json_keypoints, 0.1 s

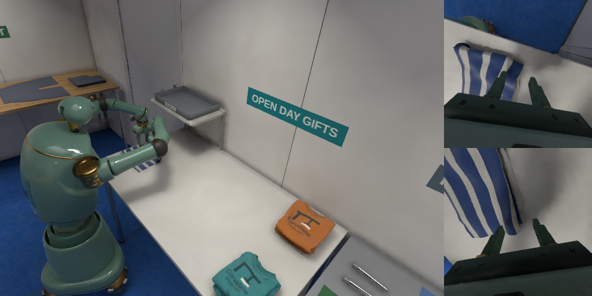R 557 -42 53, -9 0 -100, 99 5 -9, 59. L 542 131 52, -11 0 -99, 99 11 -11, 47. Base. Camera -32 -1252 997, 56 60 -56, 76 -65 5
{"right": {"points": [568.3, -42.0, 172.2, 517.7, -44.0, 56.4, 596.7, -39.9, 49.0]}, "left": {"points": [554.3, 130.8, 171.7, 574.5, 134.3, 48.8, 508.6, 127.1, 55.8]}, "base": [0.0, 0.0, 0.000]}

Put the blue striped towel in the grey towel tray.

{"right": {"points": [566.9, -40.0, 162.7, 518.1, -41.5, 46.7, 593.4, -38.1, 39.7]}, "left": {"points": [552.7, 131.9, 161.7, 569.5, 134.9, 39.2, 510.2, 128.8, 45.6]}}
